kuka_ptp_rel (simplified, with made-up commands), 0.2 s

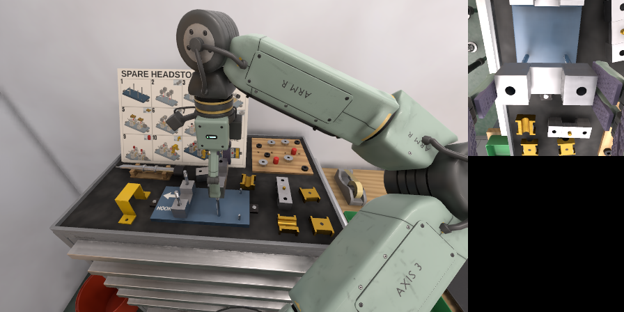R joints 57 112 -50 118 -49 110 -13, 527 59 1079, 0 0 -100, 100 0 0, 92. Torso joints 605. Base. Camera 243 6 1349, 79 5 -61, 7 -100 0

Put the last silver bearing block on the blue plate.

PTP_REL {A1 0.18, A2 -0.83, A3 -0.79, A4 1.30, A5 -0.81, A6 -0.80, A7 0.19}
GRIP(81.9)
